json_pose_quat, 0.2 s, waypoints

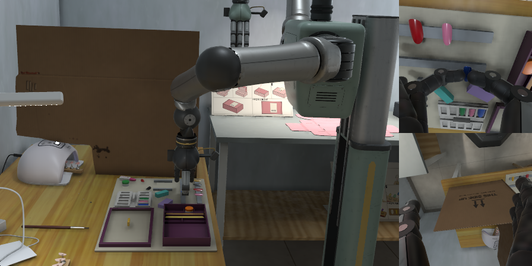R 279 -250 433, 0 0 -100, 0 100 0, 126, tips 0 -75 145, 23 74 147, 0 74 147, -23 74 147. L 439 162 33, 1 -4 -100, -8 100 -4, 2, tips 0 12 129, 23 -91 138, 0 -8 131, -23 -91 138. Base. Camera 385 1426 565, 1 -96 -27, -100 -2 3
{"right": {"position": [0.279, -0.250, 0.433], "rotation": [0.001, 0.000, -1.000, 0.000], "gripper": 0.126, "thumb": [0.000, -0.075, 0.145], "index": [0.023, 0.074, 0.147], "middle": [0.000, 0.074, 0.147], "ring": [-0.023, 0.074, 0.147]}, "left": {"position": [0.439, 0.162, 0.033], "rotation": [0.002, -0.039, 0.999, -0.019], "gripper": 0.002, "thumb": [0.000, 0.012, 0.129], "index": [0.023, -0.091, 0.138], "middle": [0.000, -0.008, 0.131], "ring": [-0.023, -0.091, 0.138]}, "base": [0.000, 0.000, 0.000]}

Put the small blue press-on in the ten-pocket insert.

{"left": {"position": [0.485, 0.154, 0.034], "rotation": [0.001, -0.043, 0.999, -0.021], "gripper": 0.000, "thumb": [0.000, 0.010, 0.128], "middle": [0.000, -0.005, 0.129]}}
